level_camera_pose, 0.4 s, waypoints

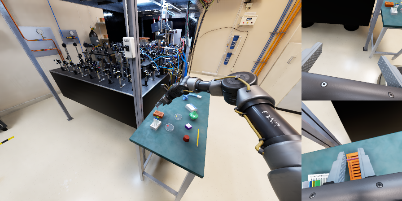R 56 464 630, -56 77 30, 48 0 88, 24. L -583 229 83, 33 55 77, 85 18 -50, 110. Base. Head -8 34. Camera 576, 0 56 83, 100 0 0
R514616408444577530548500588024 L354557271533555577585518450110 B500500500 E500500

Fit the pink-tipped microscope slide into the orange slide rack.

R514618407444577530548500588020
